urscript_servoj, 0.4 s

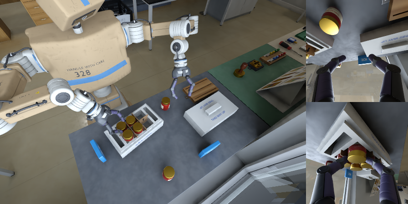R joints 101 19 -87 114 -65 -13 39, 407 -5 94, 32 46 -83, -83 56 0, 42, tips 0 -30 146, 0 29 147. L joints 104 67 -74 128 -84 -6 46, 437 332 149, 55 -15 -82, 27 96 0, 58, tips 0 38 146, 0 -36 146. Torso joints 407. Base. Camera 750 -44 741, -49 31 -82, 51 86 2
servoj([1.7629, 0.3277, -1.5229, 1.9925, -1.1413, -0.2328, 0.6742]) # right
rq_move(169) # right
set_thumb([0.000, -0.030, 0.146]) # right
set_index([0.000, 0.029, 0.147]) # right
servoj([1.8201, 1.1695, -1.2937, 2.2302, -1.4582, -0.0986, 0.8012]) # left
rq_move(138) # left
set_thumb([0.000, 0.038, 0.146]) # left
set_index([0.000, -0.036, 0.146]) # left
set_torso([0.407])
set_base([0.000, 0.000, 0.0000])

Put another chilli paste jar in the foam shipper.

servoj([1.8433, 0.3474, -1.4709, 2.0064, -1.1946, -0.1452, 0.7309]) # right
rq_move(140) # right
set_thumb([0.000, -0.036, 0.146]) # right
set_index([0.000, 0.036, 0.147]) # right
servoj([1.9035, 1.1629, -1.3728, 2.2509, -1.4315, -0.0087, 0.7489]) # left
rq_move(137) # left
set_thumb([0.000, 0.037, 0.146]) # left
set_index([0.000, -0.037, 0.146]) # left
set_torso([0.408])
